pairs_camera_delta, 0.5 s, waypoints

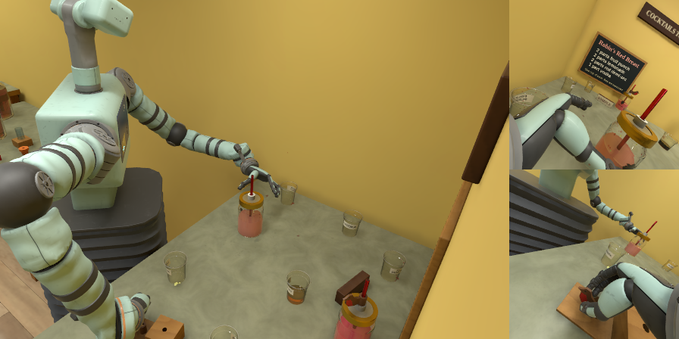R -275 343 832, -29 73 61, 37 -50 78, 18, tips 13 24 104, 20 55 105, 5 55 105. L 11 70 1181, -21 68 -70, -98 -14 15, 81, tips 13 20 98, 18 -96 101, 4 -100 99. Camera 759, 5 -86 -51

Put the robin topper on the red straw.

R: position x=+0 y=+0 z=+0 rotation rx=-0.3 ry=-0.2 rz=-0.4 grip=-9 thumb thumb_x=+0 thumb_y=+5 thumb_z=+0 index index_x=+0 index_y=-4 index_z=+0 middle middle_x=+0 middle_y=-5 middle_z=+0 | L: position x=+0 y=+0 z=+1 thumb thumb_x=+0 thumb_y=+0 thumb_z=+0 index index_x=+0 index_y=-3 index_z=-3 middle middle_x=+0 middle_y=+0 middle_z=+1
